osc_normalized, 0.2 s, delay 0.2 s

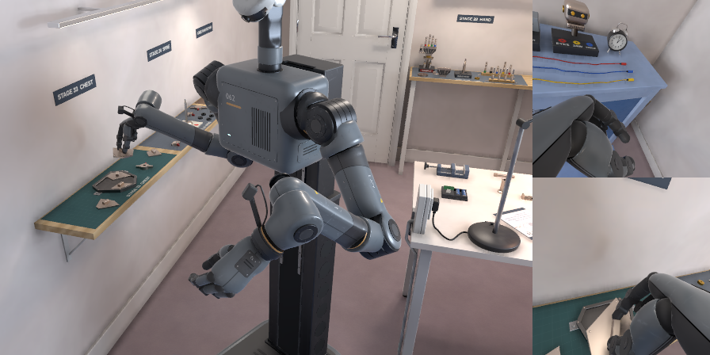R 176 -611 180, 36 -4 -93, -25 -97 -5, 10, tips 16 27 123, 25 63 125, 6 45 64, -14 43 56. L 517 284 306, 3 -82 -57, -90 -27 34, 8, tips 16 -29 123, 25 -63 125, 6 -44 75, -13 -40 67. Base. Camera 959 888 887, -63 -63 -46, -70 71 1

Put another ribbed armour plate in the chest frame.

[0.021, -0.111, -0.159, 0.003, 0.013, -0.204, 1.00, 0.010, 0.002, -0.001, 0.000, 0.000, 0.000, 0.000, 0.000, 0.000, 0.000, 0.000, 0.000, 0.000, 0.000, 0.000, 0.000, 0.000, 0.000, 0.83, 0.000, 0.000, 0.000, 0.000, 0.000, 0.000, 0.000, 0.000, 0.000, 0.000, 0.000, 0.000, 0.000, 0.000, 0.000]
